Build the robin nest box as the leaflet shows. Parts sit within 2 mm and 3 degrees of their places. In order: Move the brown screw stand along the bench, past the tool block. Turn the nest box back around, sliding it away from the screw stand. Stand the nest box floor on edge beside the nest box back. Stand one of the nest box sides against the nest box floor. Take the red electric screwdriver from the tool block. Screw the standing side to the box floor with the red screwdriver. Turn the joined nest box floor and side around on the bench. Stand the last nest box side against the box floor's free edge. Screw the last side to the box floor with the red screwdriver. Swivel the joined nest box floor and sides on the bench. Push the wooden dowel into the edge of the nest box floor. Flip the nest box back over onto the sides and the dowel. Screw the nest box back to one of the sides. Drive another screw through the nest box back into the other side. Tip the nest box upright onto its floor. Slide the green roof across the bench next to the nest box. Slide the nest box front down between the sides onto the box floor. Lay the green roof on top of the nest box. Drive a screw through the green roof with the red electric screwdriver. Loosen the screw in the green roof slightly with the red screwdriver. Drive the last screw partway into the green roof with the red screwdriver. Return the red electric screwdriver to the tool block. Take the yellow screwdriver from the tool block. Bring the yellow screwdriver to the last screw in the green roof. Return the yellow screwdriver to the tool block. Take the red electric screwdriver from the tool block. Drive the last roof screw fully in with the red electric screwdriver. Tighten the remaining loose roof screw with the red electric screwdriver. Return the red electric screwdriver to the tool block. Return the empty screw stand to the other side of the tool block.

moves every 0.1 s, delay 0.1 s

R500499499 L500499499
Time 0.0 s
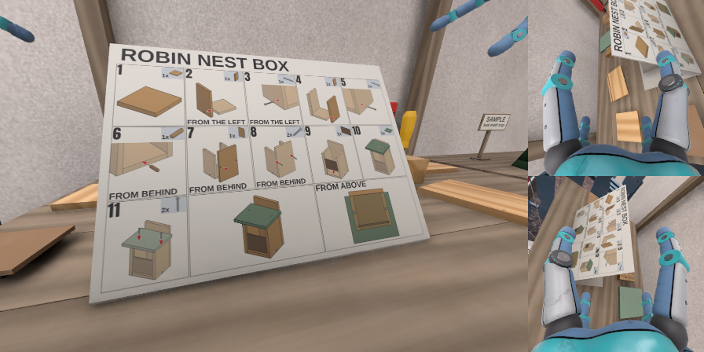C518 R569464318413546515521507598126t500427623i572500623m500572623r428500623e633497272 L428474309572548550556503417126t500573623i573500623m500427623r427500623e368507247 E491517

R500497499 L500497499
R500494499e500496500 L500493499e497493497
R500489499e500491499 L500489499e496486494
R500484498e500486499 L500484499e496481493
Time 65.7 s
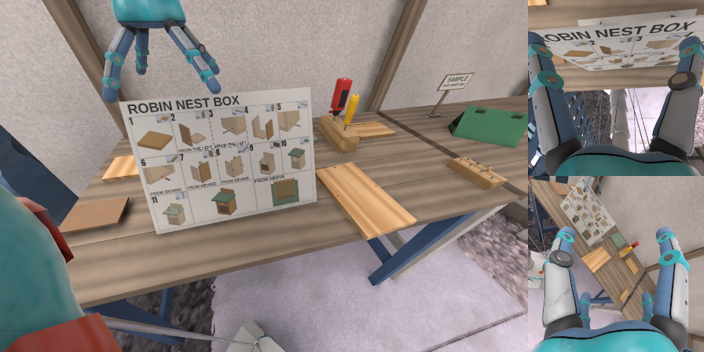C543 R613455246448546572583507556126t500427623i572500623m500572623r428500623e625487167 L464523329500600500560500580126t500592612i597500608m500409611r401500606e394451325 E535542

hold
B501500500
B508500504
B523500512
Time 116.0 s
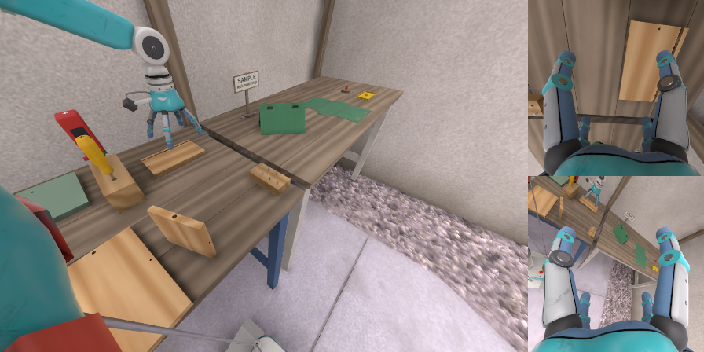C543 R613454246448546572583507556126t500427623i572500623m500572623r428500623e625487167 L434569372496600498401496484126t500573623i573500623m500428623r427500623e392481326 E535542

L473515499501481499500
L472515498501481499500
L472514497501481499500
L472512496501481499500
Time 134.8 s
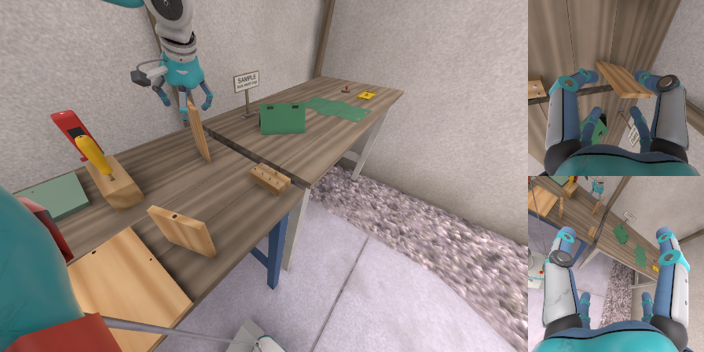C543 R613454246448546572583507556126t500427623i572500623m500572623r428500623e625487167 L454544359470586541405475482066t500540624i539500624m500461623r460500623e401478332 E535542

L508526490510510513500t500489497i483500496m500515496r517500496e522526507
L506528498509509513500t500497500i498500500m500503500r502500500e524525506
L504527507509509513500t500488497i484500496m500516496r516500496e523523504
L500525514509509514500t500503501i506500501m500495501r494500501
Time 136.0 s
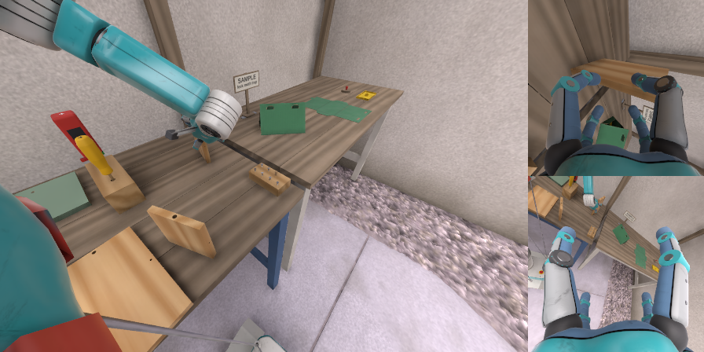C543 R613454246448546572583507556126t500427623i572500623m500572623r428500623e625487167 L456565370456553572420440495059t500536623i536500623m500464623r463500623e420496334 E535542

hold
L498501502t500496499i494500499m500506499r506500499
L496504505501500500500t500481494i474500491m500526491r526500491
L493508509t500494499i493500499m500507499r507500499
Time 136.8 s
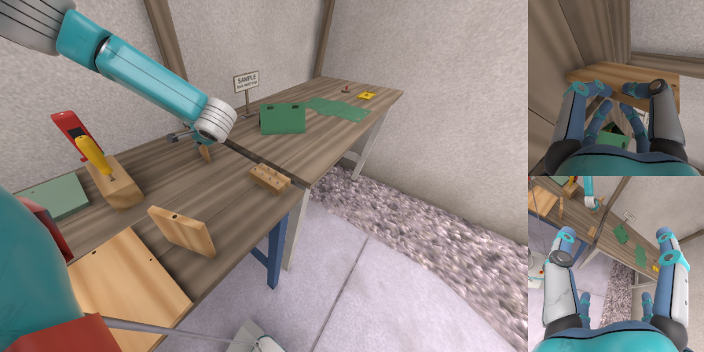C543 R613454246448546572583507556126t500427623i572500623m500572623r428500623e625487167 L452572377456553573420440495039t500528622i525500621m500475621r475500621e419498333 E535542

L492509512t500506501i508500502m500492502r491500502
L494505508t500501500
L496502505r500500499
L498500502r501500500
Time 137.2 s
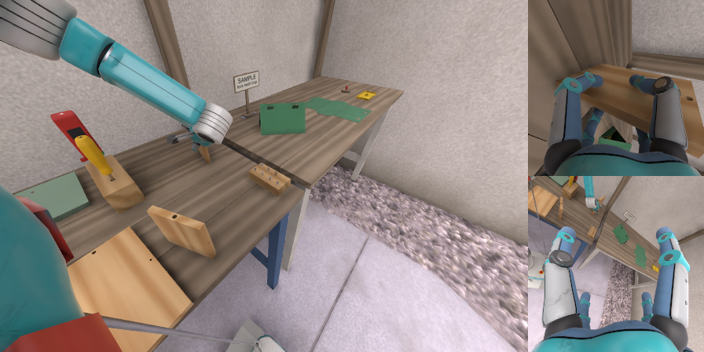C543 R613454246448546572583507556126t500427623i572500623m500572623r428500623e625487167 L449575381456553573420440496052t500533623i532500623m500468623r467500623e419499333 E535542

hold
hold
hold
hold
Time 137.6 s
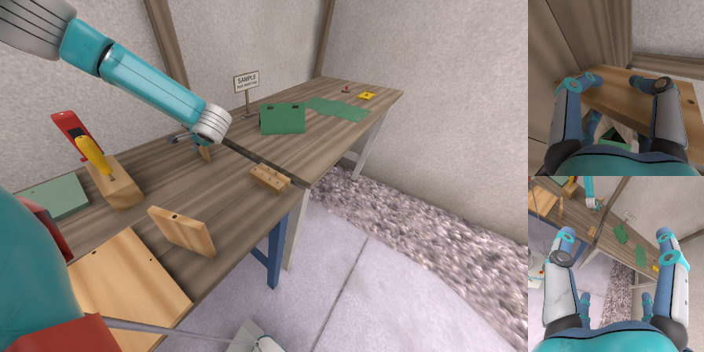C543 R613454246448546572583507556126t500427623i572500623m500572623r428500623e625487167 L449575382456553573420440496052t500533623i532500623m500468623r467500623e418499333 E535542

Lt500495500i495500500m500505500r505500500
hold
Lt500495500i495500500m500505500r505500500
Lt500495500i495500500m500505500r505500500
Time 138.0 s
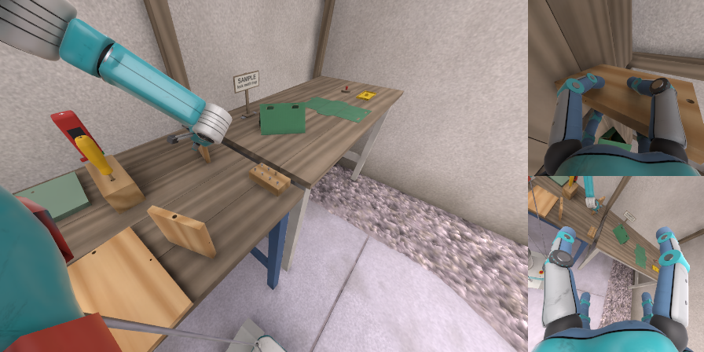C543 R613454246448546572583507556126t500427623i572500623m500572623r428500623e625487167 L449575382456553573420440496044t500528623i529500623m500471623r471500623e418499333 E535542

Lt500495500i495500500m500505500r505500500
Lt500495500i495500500m500505500r505500500
Lt500495500i495500500m500505500r505500500
Lt500495500i495500500m500505500r505500500
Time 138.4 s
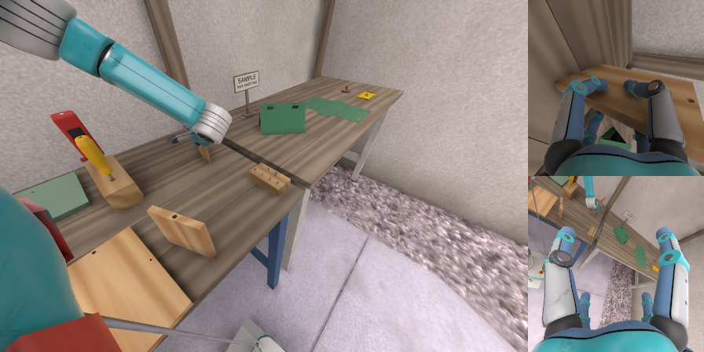C543 R613454246448546572583507556126t500427623i572500623m500572623r428500623e625487167 L449575382456553573420440496031t500522623i523500623m500477623r477500623e418499333 E535542

Lt500495500i495500500m500505500r506500500
Lt500495500i495500500m500505500r506500500
Lt500495500i495500500m500505500r506500500
Lt500499499i499500499m500501499r502500499
Lt500482489i474500484m500526484r527500483
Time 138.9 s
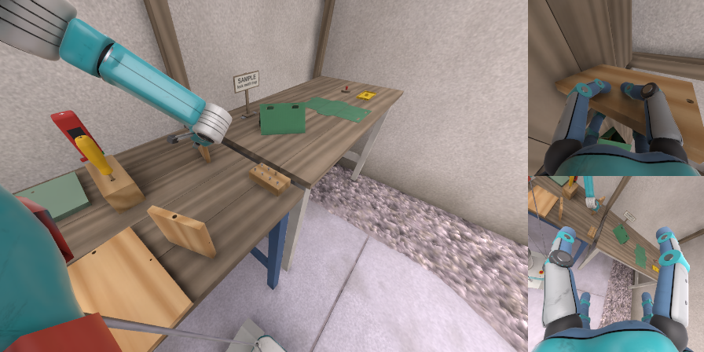C543 R613454246448546572583507556126t500427623i572500623m500572623r428500623e625487167 L449575382456553573420440496023t500517624i518500624m500481624r482500624e418499333 E535542

Lt500468474i458500461m500542461r543500459
Lt500462464i455500445m500545445r546500443
Lt500464466i455500446m500545446
hold
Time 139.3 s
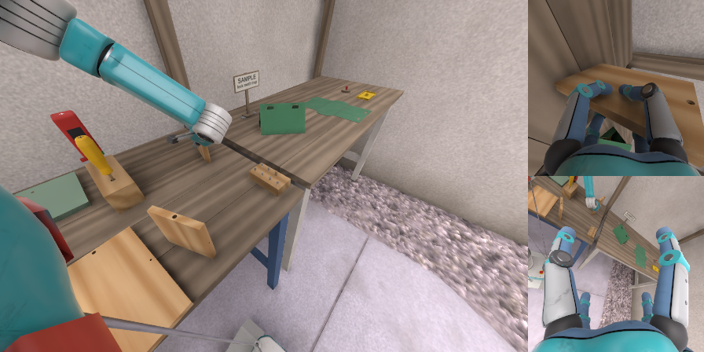C543 R613454246448546572583507556126t500427623i572500623m500572623r428500623e625487167 L449575382456553573420440496017t500514621i516500622m500484622r484500623e418499333 E535542

Lt500465468
hold
L500498499
L500495499
L500490499
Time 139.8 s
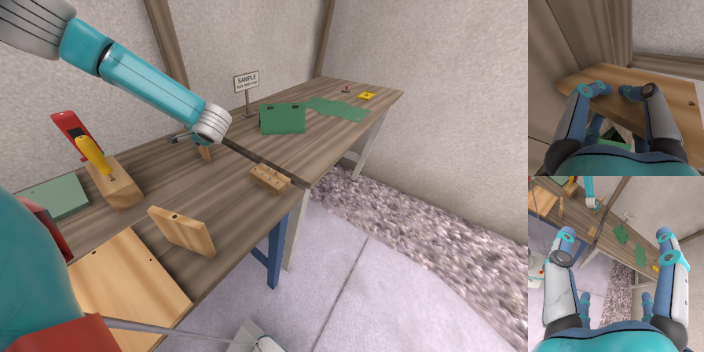C543 R613454246448546572583507556126t500427623i572500623m500572623r428500623e625487167 L449575381456553573420440496017t500514621i516500622m500484622r484500623e418498333 E535542

L499484500
L499480500
L499477499
L500478499
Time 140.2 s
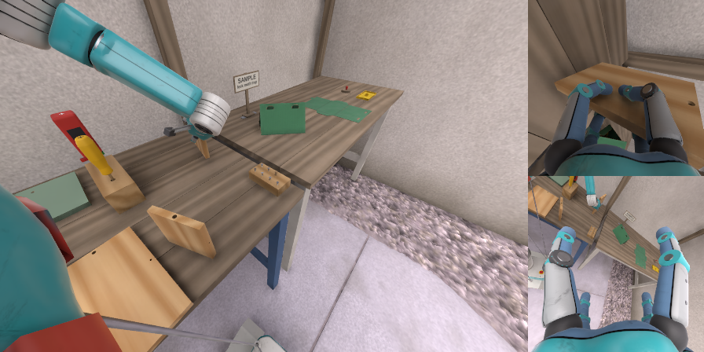C543 R613454246448546572583507556126t500427623i572500623m500572623r428500623e625487167 L449569381457553573420440496017t500514621i516500622m500484622r484500623e417495333 E535542

L500483499e498489503
L500489499
L499494499
L499496500
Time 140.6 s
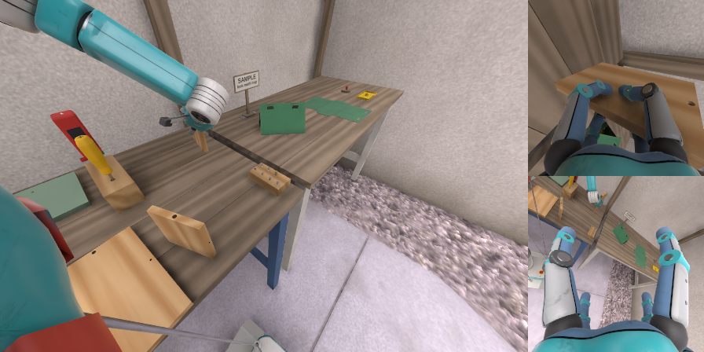C543 R613454246448546572583507556126t500427623i572500623m500572623r428500623e625487167 L449563381456553573420440496017t500514621i516500622m500484622r484500623e415490334 E535542

hold
hold
L502494499501499498500
L506488499501499496500
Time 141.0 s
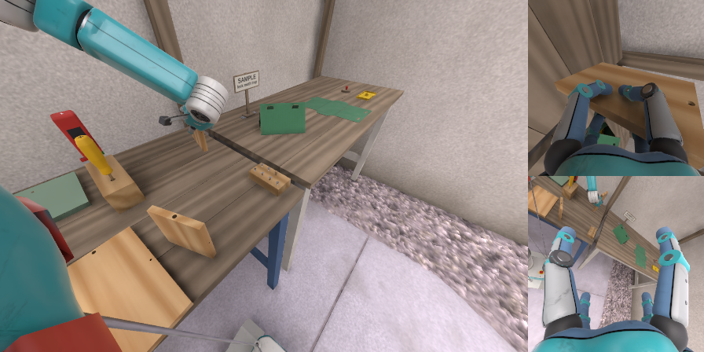C543 R613454246448546572583507556126t500427623i572500623m500572623r428500623e625487167 L449562381457553573419441495017t500514621i516500622m500484622r484500623e414490334 E535542

L511480499502498492500
L516475498502497489500
L523470497502496486500t500466469m500545445r545500443
L529466496502495484500
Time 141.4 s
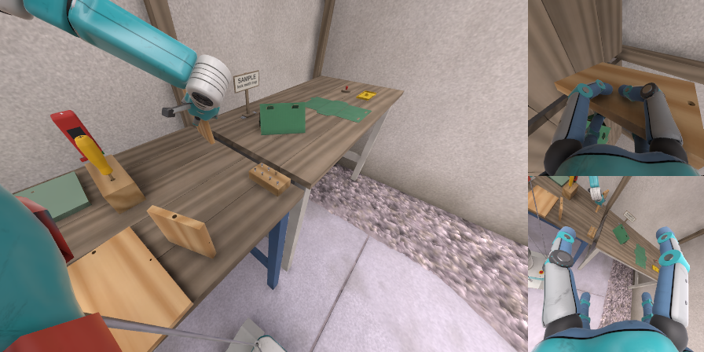C543 R613454246448546572583507556126t500427623i572500623m500572623r428500623e625487167 L457552381462558572412454490017t500514621i516500622m500484622r484500623e414486335 E535542

L534467495502494482500
L536470494501494482500
L538473492501495483500
L539475491501494483500e517498505
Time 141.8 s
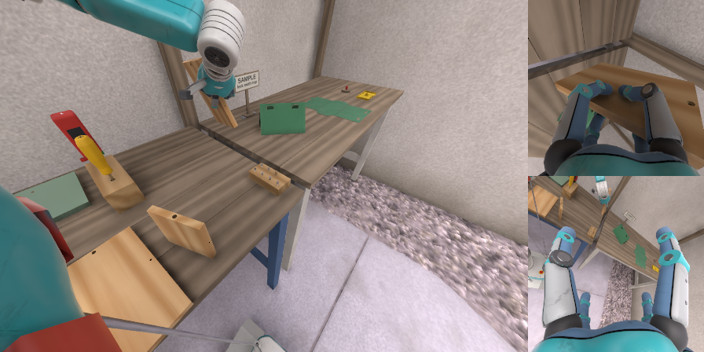C543 R613454246448546572583507556126t500427623i572500623m500572623r428500623e625487167 L472540378472566570404479482017t500514621i516500622m500484622r484500622e417483337 E535542

L541477489500493483500e521497506
L540479488500493483500
L540481485499493483500
L540482484499493483500
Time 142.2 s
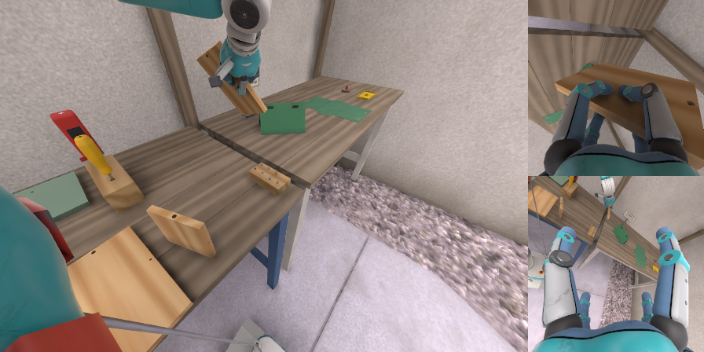C543 R613454246448546572583507556126t500427623i572500623m500572623r428500623e625487167 L487532374481571567404500473017t500514621i516500622m500484622r484500622e424483338 E535542

L540484482498493483500
L540485480498493483500
L539485479498492484500
L539486477497492484500
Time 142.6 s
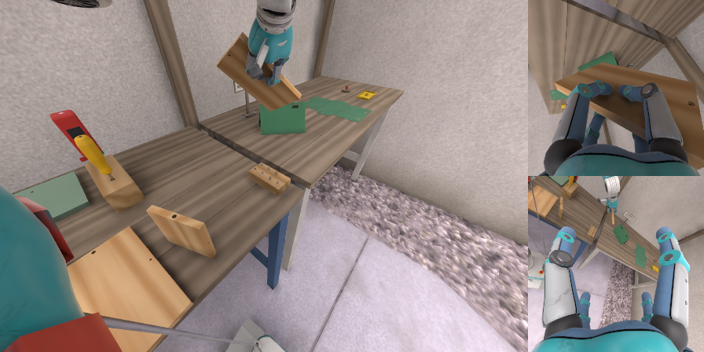C543 R613454246448546572583507556126t500427623i572500623m500572623r428500623e625487167 L505526366493577563410523462017t500514621i516500622m500484622r484500622e435486339 E535542

L538488475496492484500
L537489474496492484500
L536490473496491484500e528505495
L535490471495491484500e528500495
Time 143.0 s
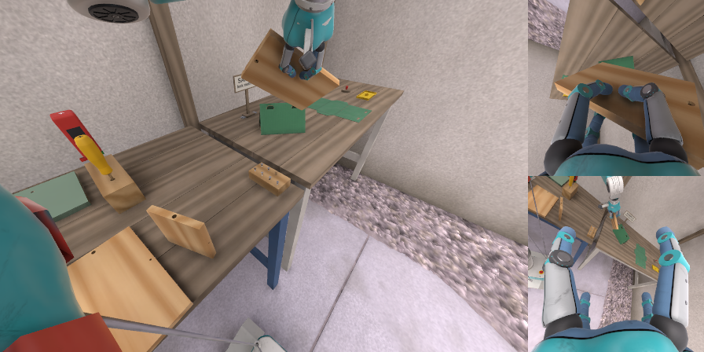C543 R613454246448546572583507556126t500427623i572500623m500572623r428500623e625487167 L524522353505582557426542448017t500514621i516500622m500484622r484500622e451490337 E535542

L534491469495491485500t500466470i455499446m500545444e527497495
L533492468494491485500e526495495
L532493466494491485500e525496494
L530494465493491485500e526501491
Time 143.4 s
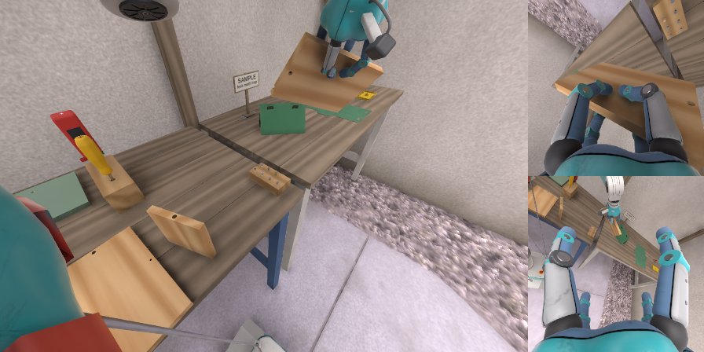C543 R613454246448546572583507556126t500427623i572500623m500572623r428500623e625487167 L538519339517584551444551434017t500514621i516500622m500484622r484500622e462489334 E535542

L529495464493491486500
L528495463492491486500
L527497462492491486500
L525499461491491487500
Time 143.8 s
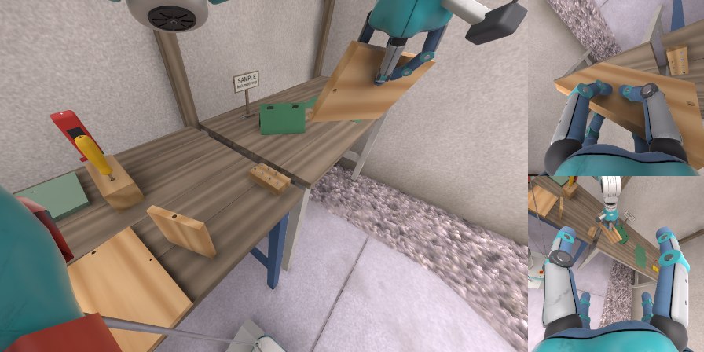C543 R613454246448546572583507556126t500427623i572500623m500572623r428500623e625487167 L549518325526586544462552423017t500514621i516500622m500484622r484500622e470491330 E535542

L523501460491491487500
L521503460491491487500
L518504465492492489500
L514504470493493491500t500467471i455499446r545499442e512511486
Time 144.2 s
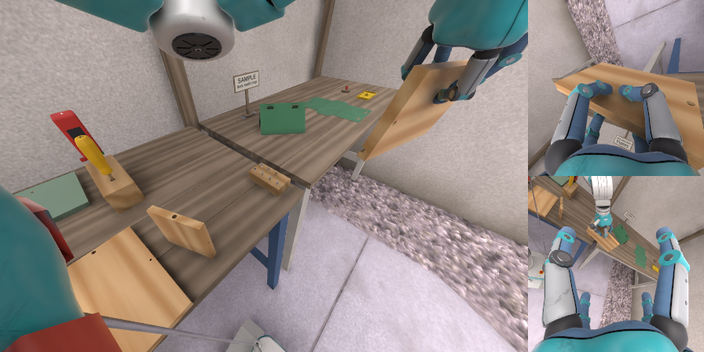C543 R613454246448546572583507556126t500427623i572500623m500572623r428500623e625487167 L559519309537585537483545413017t500514621i516500622m500484622r484500622e479498321 E535542

L509504478495495493500
L505503486496497496500
L502501493498499498500
hold
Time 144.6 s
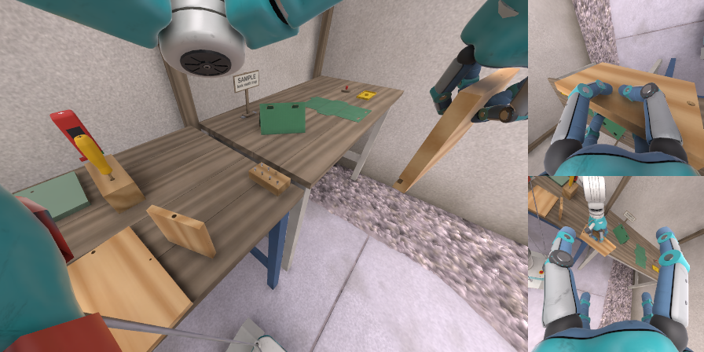C543 R613454246448546572583507556126t500427623i572500623m500572623r428500623e625487167 L563521300541585533492539408017t500514621i516500622m500484622r484500622e483502316 E535542

hold
hold
B499500503
B497500512
B494500526
